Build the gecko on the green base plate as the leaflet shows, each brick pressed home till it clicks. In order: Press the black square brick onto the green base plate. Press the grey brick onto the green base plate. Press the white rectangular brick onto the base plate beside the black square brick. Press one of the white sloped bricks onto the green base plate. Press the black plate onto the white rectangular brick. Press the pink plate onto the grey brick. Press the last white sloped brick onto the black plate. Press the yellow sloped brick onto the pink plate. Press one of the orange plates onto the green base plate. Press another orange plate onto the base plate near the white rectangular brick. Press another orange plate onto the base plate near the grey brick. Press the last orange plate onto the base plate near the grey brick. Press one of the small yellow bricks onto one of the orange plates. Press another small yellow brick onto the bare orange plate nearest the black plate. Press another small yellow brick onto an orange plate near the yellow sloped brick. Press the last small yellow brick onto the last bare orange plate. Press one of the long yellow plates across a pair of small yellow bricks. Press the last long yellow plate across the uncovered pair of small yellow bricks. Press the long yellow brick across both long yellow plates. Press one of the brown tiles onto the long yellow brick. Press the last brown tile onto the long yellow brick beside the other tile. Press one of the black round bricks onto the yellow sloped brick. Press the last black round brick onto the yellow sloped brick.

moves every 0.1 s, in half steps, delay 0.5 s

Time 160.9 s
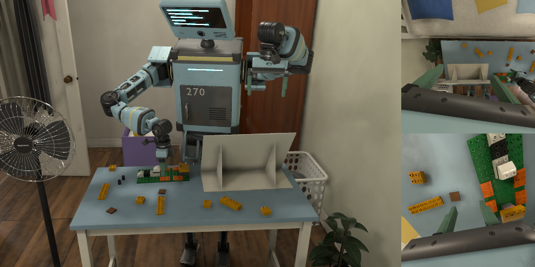C522 R452688587500600500507500600052e392618633 L558583545499600500401499515110e601562599

R460534446498512501500
R478538471498508501500
R493534490
R500520500
hold
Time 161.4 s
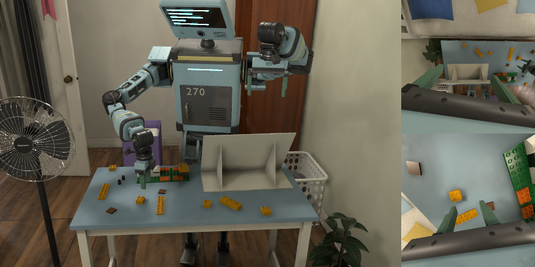C522 R435692564501600500522500597052e397617629 L558583545499600500401499515110e601562599

hold
hold
R500514500500494500500
R500524500500490500500
R501530502500492500500
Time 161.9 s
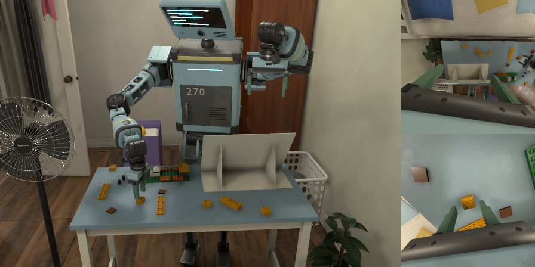C522 R433698561500600499526501597052e401620628 L558583545499600500401499515110e601562599

R500526500500494500500
R498522501
R500514500
R500510500
R500506500
hold
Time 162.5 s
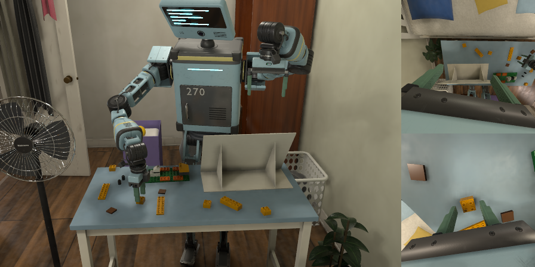C522 R433703561500600499521501598052e403622628 L558583545499600500401499515110e601562599

hold
R500500500500500500460
R500500500500500500460
R500500500500500500460
R500500500500500500466
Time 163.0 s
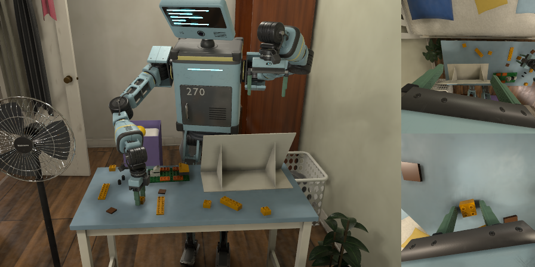C522 R432706561500600499520501598052e404624627 L558583545499600500401499515110e601562599

hold
hold
R502474510500498500500
R506450523500496500500e459472512
R514446553500494500500e444470526
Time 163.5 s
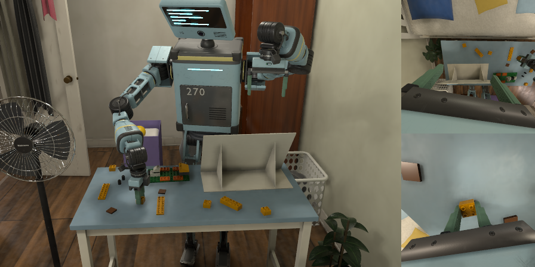C522 R432706561500600499519501598031e404624627 L558583545499600500401499515110e601562599

R519460584502490499500e439478539
R522470600502488499500
R525476605502488499500
R526480605502488499500
R526480605502488499500
R526480605500488500500
